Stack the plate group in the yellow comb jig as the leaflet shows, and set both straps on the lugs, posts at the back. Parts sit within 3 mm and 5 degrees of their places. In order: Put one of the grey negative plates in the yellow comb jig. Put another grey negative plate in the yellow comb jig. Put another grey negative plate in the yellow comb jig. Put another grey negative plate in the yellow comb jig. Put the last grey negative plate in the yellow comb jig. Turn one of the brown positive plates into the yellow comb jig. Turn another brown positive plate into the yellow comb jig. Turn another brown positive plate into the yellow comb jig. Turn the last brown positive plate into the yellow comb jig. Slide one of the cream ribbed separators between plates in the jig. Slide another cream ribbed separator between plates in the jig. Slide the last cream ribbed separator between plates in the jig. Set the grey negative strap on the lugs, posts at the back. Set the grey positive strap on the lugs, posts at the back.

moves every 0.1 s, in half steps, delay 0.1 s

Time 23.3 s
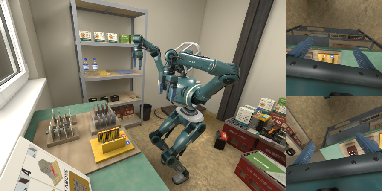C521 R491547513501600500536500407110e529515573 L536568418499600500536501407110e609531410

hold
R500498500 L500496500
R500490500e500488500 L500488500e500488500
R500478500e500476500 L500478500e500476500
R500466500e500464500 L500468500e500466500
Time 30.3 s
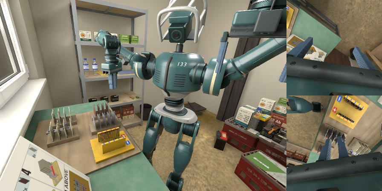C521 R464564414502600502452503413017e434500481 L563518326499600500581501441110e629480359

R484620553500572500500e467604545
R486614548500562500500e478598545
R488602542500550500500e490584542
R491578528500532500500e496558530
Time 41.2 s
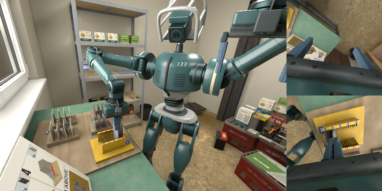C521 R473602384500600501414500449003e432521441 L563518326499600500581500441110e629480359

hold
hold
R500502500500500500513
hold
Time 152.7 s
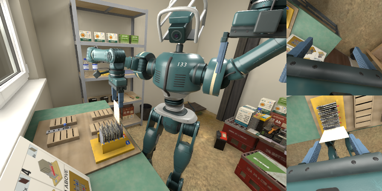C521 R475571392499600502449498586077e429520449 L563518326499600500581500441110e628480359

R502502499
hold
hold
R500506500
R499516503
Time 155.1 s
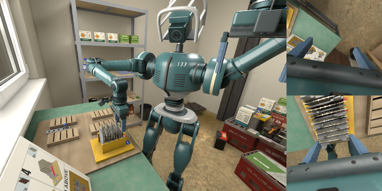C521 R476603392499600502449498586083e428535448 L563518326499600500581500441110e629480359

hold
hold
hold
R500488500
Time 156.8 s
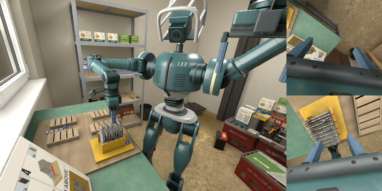C521 R460594397500600502471498596058e425532462 L563518326499600500581501441110e629480359

R380502536500566500500e496498585
R379502534500572500500e500502570
R377502535500574500500e504504557
R377502535501576502500e504504549
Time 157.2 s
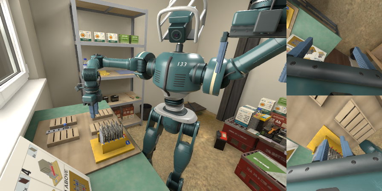C521 R435594404501600502522498598032e425532477 L563518326499600500581501441110e629480359

R378504536501576502500e505504535
R378506536501572502500e504504529
R380512536500568500500e502506514
R384528534500564500500e501506502
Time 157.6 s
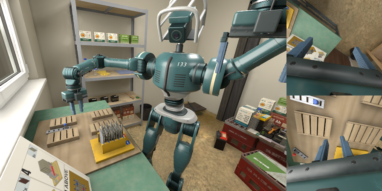C521 R409596412502600502569498573032e426533483 L563518326499600500581501441110e629480359

R391546531501556502500
R414566523501540502500
R441578515499524503500
R470570507499510503500
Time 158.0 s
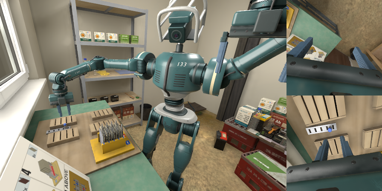C521 R390609417502600501588498547032e426537480 L563518326499600500581500441110e629480359

R490550502
R499526498
R500510500
hold
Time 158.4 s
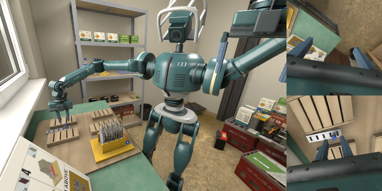C521 R389615417501600501588499547032e426539479 L563518326499600500581501441110e629480359

hold
R500516496
R499532494
R499538494500502500500
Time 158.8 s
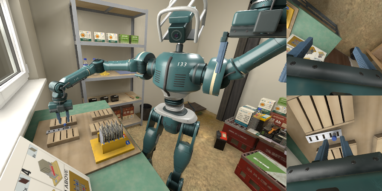C521 R389619417501600501588499547032e425540477 L563518326499600500581500441110e628480359

R499532498
R502518499
hold
R500500500
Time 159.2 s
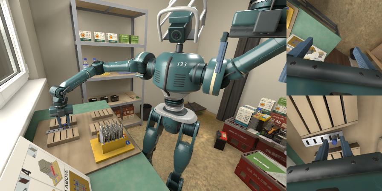C521 R389623417500600501589499546032e426542476 L563518326499600500581500441110e628480359

hold
hold
hold
R500500500500500500468
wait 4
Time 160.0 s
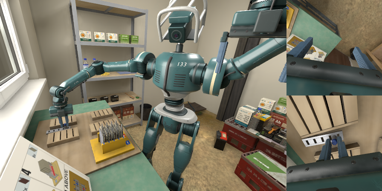C521 R389623417500600501589499546014e426542476 L563518326499600500581500441110e628480359

hold
R500484500
R502458499
R508424492500492500500
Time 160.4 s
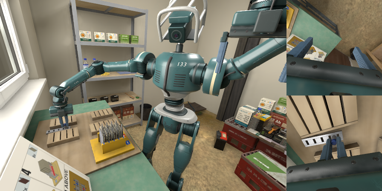C521 R389621417501600501589499546014e426541477 L562518326499600500581500441110e628480359

R520392487500476500500
R539384479500450500500
R555398471500420500500e501464506 Le500500500
R567424464500402500500e499474498
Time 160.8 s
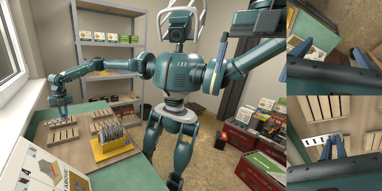C521 R395600413501600501574498567014e426534480 L563518326499600500581500441110e628480359

R574450459500398500500e500484489
R577470457500398500500e499486483
R575482458500398500500
R574486459498398501500
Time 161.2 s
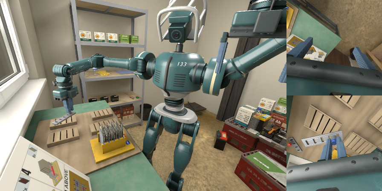C521 R410591405501600502508498600014e425531477 L563518326499600500581500441110e628480359

R573490461498398501500
R573492461500398500500
R573490461499398498500
R572490460499398498500e501492458
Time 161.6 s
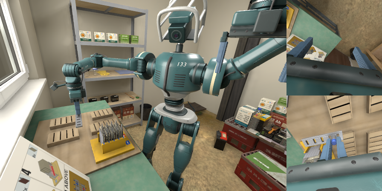C521 R425589397500600502438498578014e425531470 L563518326499600500581500441110e628480359

R572490460500398500500e502492455
R575490458500398500500e504492450
R579490456499400498500e507494442
R585490454499402498500e510496439
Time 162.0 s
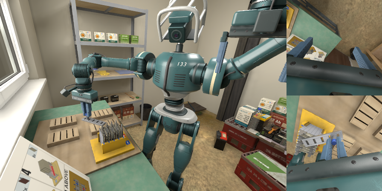C521 R441587388500600502401499515014e426529459 L563518326499600500581500441110e629480359

R587492450499404498500e515498430
R579500456499422498500e516496438
R560506467499452498500e514500452
R533508481500476500500
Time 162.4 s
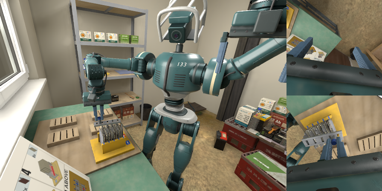C521 R458587378500600502411501455014e429529446 L563518326499600500581500441110e628480359

R512504493
hold
R501498502499500498500
hold
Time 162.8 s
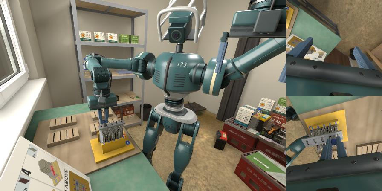C521 R461588377500600502414500449014e430529444 L563518326499600500581500441110e628480359

hold
hold
R499500498
R499504498
R500510500
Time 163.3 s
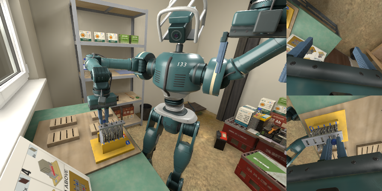C521 R461588377500600501414501449014e430529444 L563518326499600500581500441110e628480359

R500514500
R500518500
R500518500
R502516499
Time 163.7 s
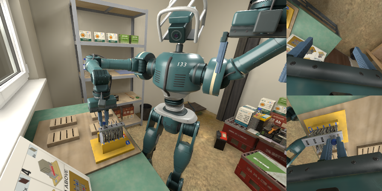C521 R461592377500600501414501449014e430531444 L563518326499600500581500441110e628480359

R502512499
R500506500
hold
hold
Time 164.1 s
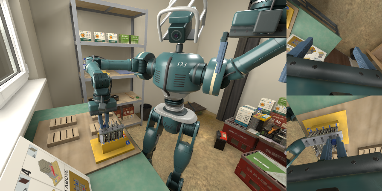C521 R461594377500600501414501449014e430532444 L563518326499600500581500441110e628480359

hold
R501502502500500500519
hold
hold
R500500500
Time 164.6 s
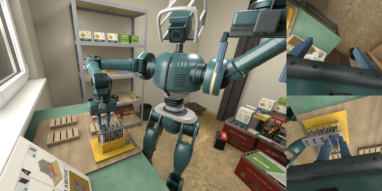C521 R461594377500600501414501449033e430532444 L563518326499600500581500441110e628480359

R500496500
R499474498
R494450496500502500500
R472438486497508499500
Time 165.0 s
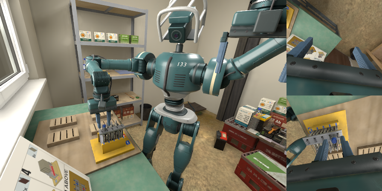C521 R460589376500600501414501449033e430530444 L563518326499600500581500441110e628480359

R442440473495516498500
R412456460489530496500
R391476447484540494500
R381492443480548494500
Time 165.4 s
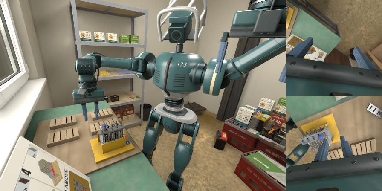C521 R444580368503600494405501467033e429528446 L563518326499600500581500441110e628480359

R377498440477554497500
R377502440476558500500
R377506440477556502500e509504476
R384526444477554503500
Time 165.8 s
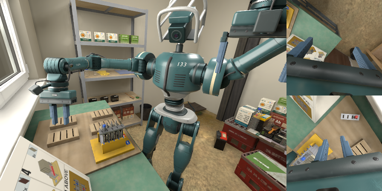C521 R418580356499597478400500507033e430530443 L563518326499600500581500441110e628480359

R392550449478550505500
R414584459481544506500
R436606469484536507500
R461616480490522507500
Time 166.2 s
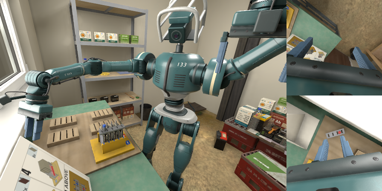C521 R399595347486593467408500538033e433538436 L563518326499600500581500441110e628480359

R480610489
R493588494
R498560496
R499530498
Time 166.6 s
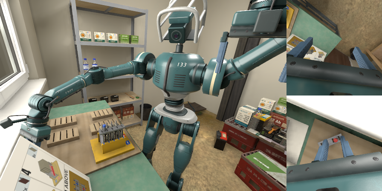C521 R396614346483593466409499541033e437547431 L563518326499600500581500441110e628480359

R500510500
hold
hold
R500518500
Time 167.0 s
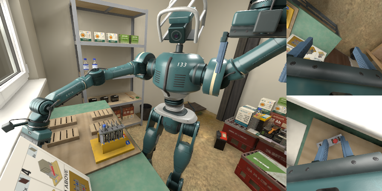C521 R396615346483593466409499541033e437548431 L563518326499600500581500441110e628480359

R500536500
R500542500
R500532500
R500520500
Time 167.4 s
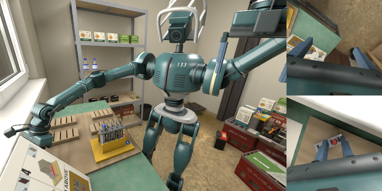C521 R396622346483593466409499541033e439552429 L563518326499600500581500441110e628480359

hold
hold
hold
R500500500500500500468
hold
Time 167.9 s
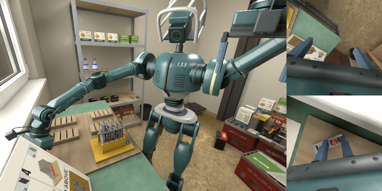C521 R396623346483593466409499541032e440552429 L563518326499600500581500441110e628480359

hold
hold
hold
hold
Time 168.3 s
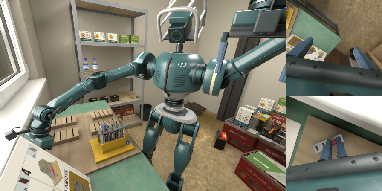C521 R396623346483593466409499541014e440552429 L563518326499600500581500441110e628480359

R501494502
R503472501
R503442503500498500500
R512406508500494500500
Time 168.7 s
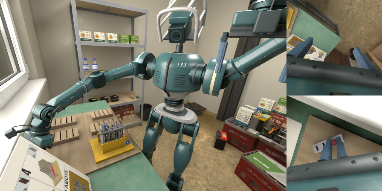C521 R397618346483593466409498541014e437549431 L562518326499600500581500441110e628480359

R528384518500490500500
R552384534499480498500
R572402549499470498500
R593432562500462500500
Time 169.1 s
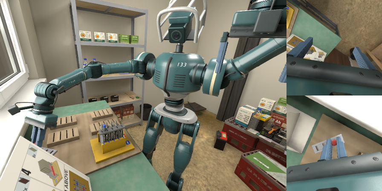C521 R407596353488593464404499528014e429538446 L563518326499600500581501441110e628480359

R605456569502456499500
R614474574501454497500e484486582
R616480575501454497500e488488577
R617484577499454498500e494492570
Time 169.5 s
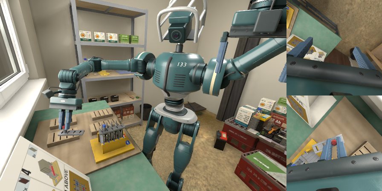C521 R429589368500593463400499497014e425534464 L563518326499600500581501441110e628480359

R615486576499456498500e499498562
R609490572501462497500e501498552
R599494566502470499500e502496543
R575502550502480499500
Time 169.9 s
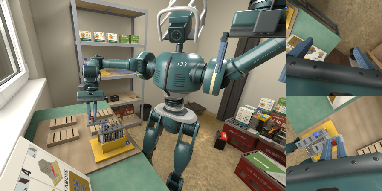C521 R452587383511593464405499470014e425534475 L563518326499600500581501441110e629480359

R549508533501488497500
R524508515
hold
R500500500500500500500
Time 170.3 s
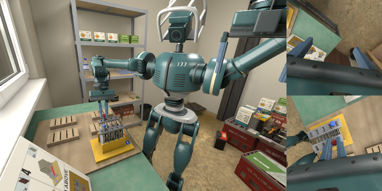C521 R458588387513593465406500465014e425534477 L563518326499600500581500441110e628480359

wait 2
R500502500
R500506500
R500512500
R500516500
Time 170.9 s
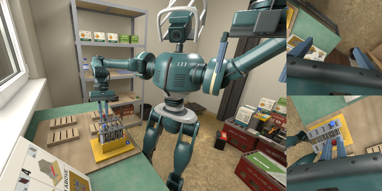C521 R458589387513593465406500465014e425535477 L563518326499600500581500441110e628480359

R500518500
R500518500
R500516500
R500512500
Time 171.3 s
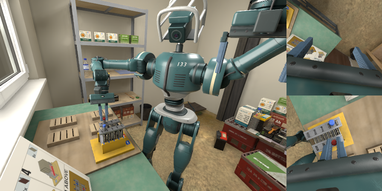C521 R458593387513593465406500465014e425536477 L563518326499600500581500441110e628480359

hold
hold
hold
R500502500500500500519
hold
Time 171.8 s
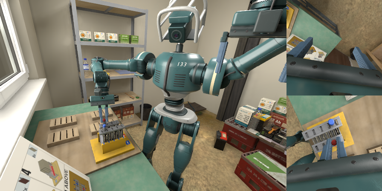C521 R458594387513593465406500465014e425537477 L563518326499600500581500441110e628480359

hold
hold
hold
hold
R500488500
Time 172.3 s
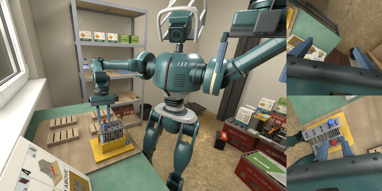C521 R458594387513593465406500465033e425537477 L563518326499600500581500441110e629480359

R501466502
R500434500
R500404500
R508390503
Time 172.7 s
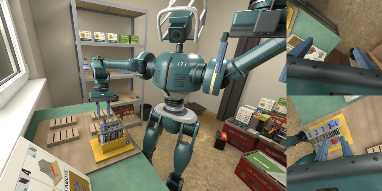C521 R458585387513593465406500465033e425533478 L563518326499600500581500441110e628480359

R521394513e503458497
R539420524e503460503
R558456533e503474503
R561484534e501492502
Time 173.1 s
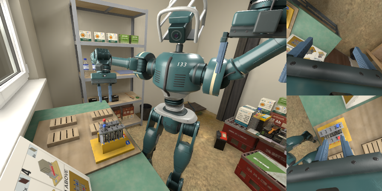C521 R464565391513593464406500465033e426525478 L563518326499600500581500441110e628480359

R550496528e501496502
R531500517
R514500507
hold
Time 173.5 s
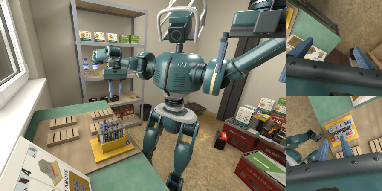C521 R473564396513593465406500465033e426525478 L563518326499600500581500441110e628480359

hold
hold
hold
hold
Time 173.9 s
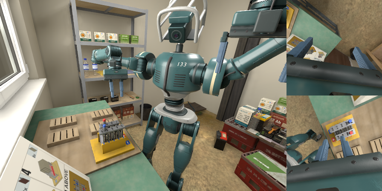C521 R473564396513593465406500465033e426525478 L563518326499600500581500441110e628480359

hold
hold
hold
hold
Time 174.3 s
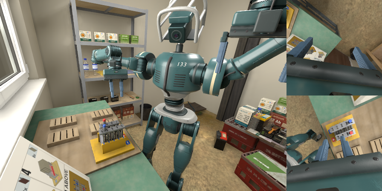C521 R473564396513593465406500465033e426525478 L563518326499600500581500441110e628480359

done
